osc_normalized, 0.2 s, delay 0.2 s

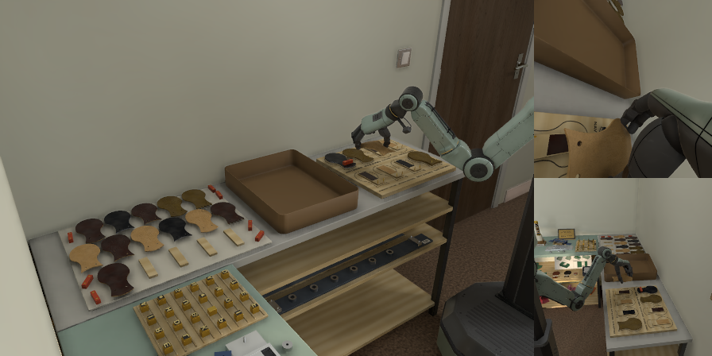R 414 -520 161, -34 -32 -88, 74 -68 -4, 84, tips 19 3 149, 31 107 150, 9 106 150, -13 49 78. Base. Camera 1660 681 879, -47 -75 -45, -84 54 -2

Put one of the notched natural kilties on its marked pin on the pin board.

[0.000, 0.000, 0.000, 0.000, 0.000, 0.000, -0.42, 0.000, 0.000, 0.000, 0.000, 0.000, 0.000, 0.000, 0.000, 0.000, 0.000, 0.000, 0.000, -0.168, 0.000, 0.000]
